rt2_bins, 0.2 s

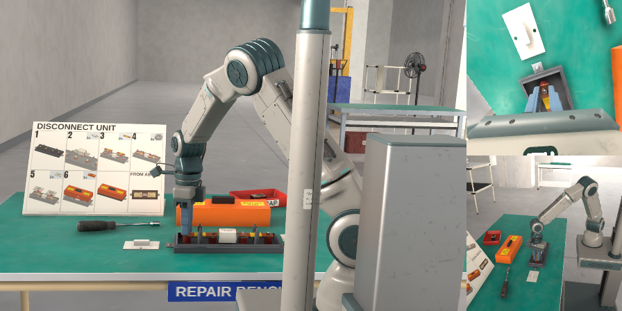R 439 319 898, 0 0 -100, 96 -27 0, 17. Base. Camera -860 358 1339, 98 -12 -18, -11 -99 4

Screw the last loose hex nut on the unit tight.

0 128 128 128 128 128 187 215 128 128 128
